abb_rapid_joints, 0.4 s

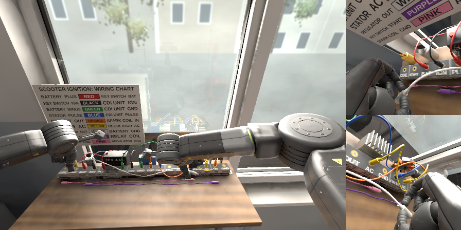R joints 107 15 -107 97 -112 100 -84, 496 -89 112, -11 -32 -94, 93 -37 1, 1, tips 17 34 106, 19 57 108, 7 45 65, -10 42 57, -22 42 52. L joints 111 58 -108 104 -120 87 -102, 516 375 136, -10 15 -98, -82 -57 0, 1, tips 18 -34 106, 18 -57 108, 6 -45 64, -10 -42 57, -21 -42 52. Torso joints 275. Base. Camera 114 -1 547, 90 -3 -43, -3 -100 0
T_ROB_R: MoveAbsJ [106.6,14.7,-107.0,97.4,-112.4,100.1,-84.1], vmax, fine, tool0;
T_ROB_R: g_MoveTo 1.4;
T_ROB_R: Set_thumb [17.5,34.4,106.1];
T_ROB_R: Set_index [18.9,56.8,107.7];
T_ROB_R: Set_middle [6.7,44.8,64.6];
T_ROB_R: Set_ring [-9.9,42.4,57.4];
T_ROB_R: Set_little [-22.1,41.7,51.9];
T_ROB_L: MoveAbsJ [111.0,58.1,-108.3,103.8,-120.3,87.0,-102.2], vmax, fine, tool0;
T_ROB_L: g_MoveTo 1.4;
T_ROB_L: Set_thumb [17.6,-34.3,106.0];
T_ROB_L: Set_index [18.4,-56.7,108.0];
T_ROB_L: Set_middle [6.1,-44.6,64.1];
T_ROB_L: Set_ring [-10.2,-42.1,57.4];
T_ROB_L: Set_little [-21.4,-41.5,52.1];
Set_torso [275.0];
Set_base [0.0,0.0,0.0];

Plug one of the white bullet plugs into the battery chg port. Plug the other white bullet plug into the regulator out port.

T_ROB_R: MoveAbsJ [110.1,16.9,-107.0,94.6,-107.2,98.4,-77.2], vmax, fine, tool0;
T_ROB_R: g_MoveTo 0.0;
T_ROB_R: Set_thumb [17.6,37.5,104.9];
T_ROB_R: Set_index [19.4,53.8,105.9];
T_ROB_R: Set_middle [6.7,44.8,64.7];
T_ROB_R: Set_ring [-10.2,42.9,57.5];
T_ROB_R: Set_little [-21.6,42.2,51.6];
T_ROB_L: MoveAbsJ [108.8,54.3,-104.1,99.9,-118.8,85.2,-85.5], vmax, fine, tool0;
T_ROB_L: g_MoveTo 0.0;
T_ROB_L: Set_thumb [17.6,-36.4,104.8];
T_ROB_L: Set_index [19.4,-52.0,105.9];
T_ROB_L: Set_middle [6.1,-44.6,65.1];
T_ROB_L: Set_ring [-10.4,-42.9,57.2];
T_ROB_L: Set_little [-20.9,-41.5,52.2];
Set_base [0.0,0.1,0.0];
